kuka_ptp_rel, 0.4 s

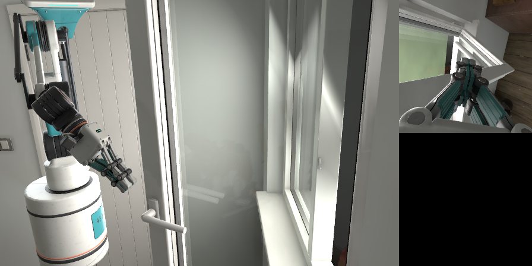R joints 61 9 115 35 61 -151, 449 -496 1519, 68 -18 -71, -71 9 -70, 0. Torso joints 446. Camera 696 -1189 1849, -9 95 -29, 100 8 -5

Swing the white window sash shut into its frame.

PTP_REL {A1 2.23, A2 5.60, A3 0.62, A4 9.71, A5 10.42, A6 -4.29}
